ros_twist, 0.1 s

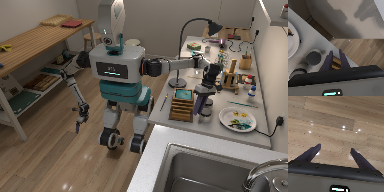R 49 -427 345, 0 -34 -94, -100 0 0, 128. L 210 533 865, 25 -17 -95, 70 -65 30, 26. Base. Camera 1137 507 1651, -76 -24 -60, -28 96 -2

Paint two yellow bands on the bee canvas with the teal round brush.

right_twist: {linear: {x: 0.000, y: 0.000, z: 0.000}, angular: {x: 0.00, y: 0.00, z: 0.00}}
right_gripper: {position: 0.128}
left_twist: {linear: {x: -0.042, y: 0.243, z: -0.008}, angular: {x: 0.35, y: -0.37, z: -0.18}}
left_gripper: {position: 0.026}
cmd_vel: {linear: {x: 0.000, y: 0.000}, angular: {z: 0.00}}
